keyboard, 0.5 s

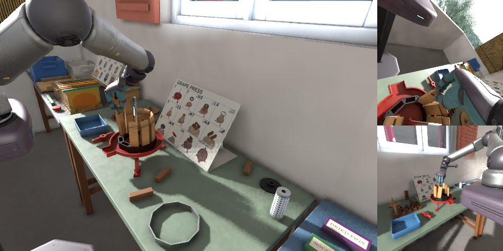R -261 347 793, -2 99 17, -96 -7 27, 2, tips 15 37 124, 23 54 126, 7 54 125, -10 42 56, -22 42 51. Base. Camera 569, 2 46 89, 100 -5 0

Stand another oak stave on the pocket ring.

> a1 f1 s3 k1 x2
